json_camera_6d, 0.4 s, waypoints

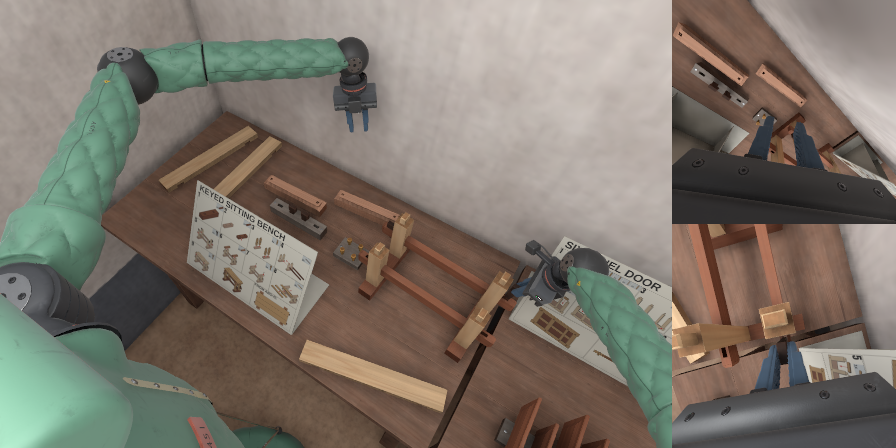R 463 166 1065, -25 35 90, 62 -66 42, 12. L 63 -272 1175, 13 63 77, 99 -4 -14, 29. Base. Camera 1193, -1 -55 -83
{"right": {"position": [0.463, 0.166, 1.065], "rotation": [-0.746, -0.664, 0.051, 0.618, -0.662, 0.424], "gripper": 0.012}, "left": {"position": [0.063, -0.272, 1.175], "rotation": [0.057, -0.778, 0.626, 0.990, -0.039, -0.139], "gripper": 0.029}, "base": [0.000, 0.000, 0.000]}

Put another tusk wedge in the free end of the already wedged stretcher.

{"right": {"position": [0.461, 0.168, 1.073], "rotation": [-0.749, -0.661, 0.048, 0.613, -0.663, 0.430], "gripper": 0.000}, "left": {"position": [0.063, -0.271, 1.174], "rotation": [0.057, -0.778, 0.626, 0.989, -0.039, -0.139], "gripper": 0.029}, "base": [0.000, 0.000, 0.001]}
